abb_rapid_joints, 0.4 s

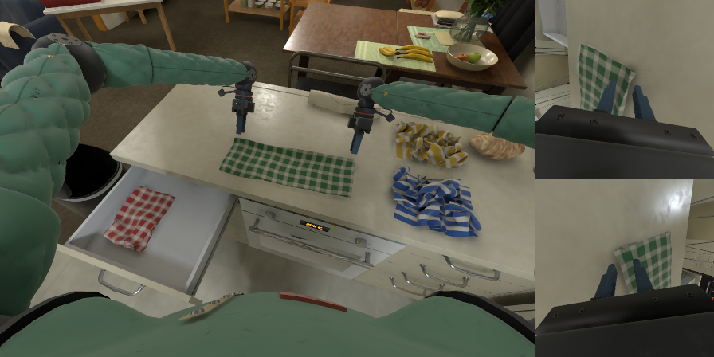R joints 74 53 -93 93 -75 94 -36, 693 -330 963, -52 13 -84, -82 22 54, 30. L joints 87 22 -112 73 112 -93 -57, 799 108 962, -52 13 -84, 82 -21 -54, 30. Torso joints 831. Base. Head 0 55. Camera 133 -2 1581, 57 0 -82, 0 -100 0
T_ROB_R: MoveAbsJ [74.0,52.6,-93.1,93.0,-74.8,93.8,-35.7], vmax, fine, tool0;
T_ROB_R: g_MoveTo 29.7;
T_ROB_L: MoveAbsJ [86.7,22.3,-112.1,73.4,112.4,-93.1,-57.0], vmax, fine, tool0;
T_ROB_L: g_MoveTo 30.1;
Set_torso [830.5];
Set_base [0.0,0.0,0.0];
Set_head [-0.1,54.9];

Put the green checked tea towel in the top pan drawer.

T_ROB_R: MoveAbsJ [75.3,52.6,-93.0,93.1,-75.7,93.8,-35.5], vmax, fine, tool0;
T_ROB_L: MoveAbsJ [88.1,22.0,-112.6,73.3,112.5,-92.1,-57.3], vmax, fine, tool0;
